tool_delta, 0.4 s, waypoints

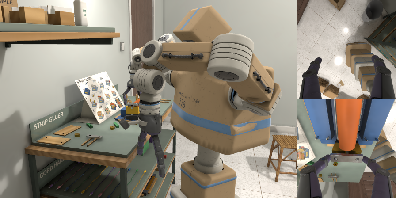R -103 416 1578, -9 95 -29, 95 0 -30, 78, tips 0 -48 146, 0 47 147. L 1 359 700, 0 100 0, -42 0 91, 126, tips 0 75 146, 0 -74 147. Base. Camera 1354, 0 24 97, 100 1 0

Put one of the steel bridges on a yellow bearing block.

R502500507500500500485t500515499i500479498 L500500500 B500500500
